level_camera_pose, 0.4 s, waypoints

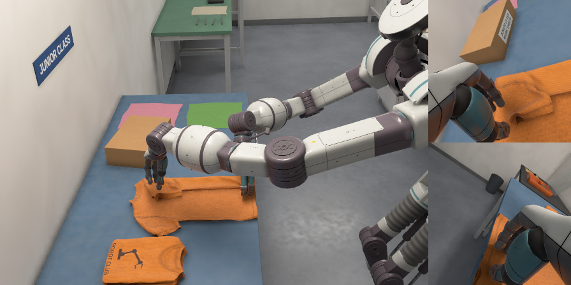R 87 1061 1453, 0 100 -9, -6 -9 -99, 31, tips 21 33 153, 30 83 154, 6 84 155. L -252 1002 1428, -8 99 -14, 45 -9 -89, 31, tips 22 -32 153, 30 -83 154, 6 -83 154. Base. Camera 1892, -2 51 86, 100 4 0
R522765613500600491494491401031t500500500i500500500m500500500 L437750607492599486545491411031t500500500i500500500m500500500 B500500500

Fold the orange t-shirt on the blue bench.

R522762612500600492494492400046t500491500i500508500m500508500 L438750600492599490541494409045t500507500i500491500m500493500
